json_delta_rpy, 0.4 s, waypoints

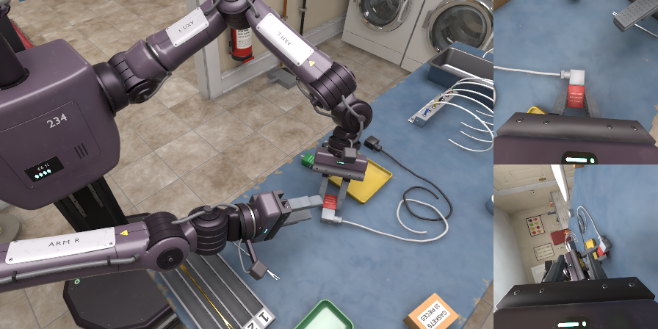R 565 319 114, 34 91 -23, -22 -16 -96, 43. L 549 426 19, 25 -40 -88, -84 -54 1, 30. Camera 757 0 642, -51 43 -75, 66 75 -2

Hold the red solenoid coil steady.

{"right": {"position": {"x": 0.2, "y": 0.2, "z": 0.1}, "rotation": {"roll": -0.3, "pitch": -0.3, "yaw": 0.0}}, "left": {"position": {"x": 0.6, "y": -0.4, "z": 15.4}, "rotation": {"roll": -0.1, "pitch": -0.1, "yaw": 0.8}, "grip": 0.00}}
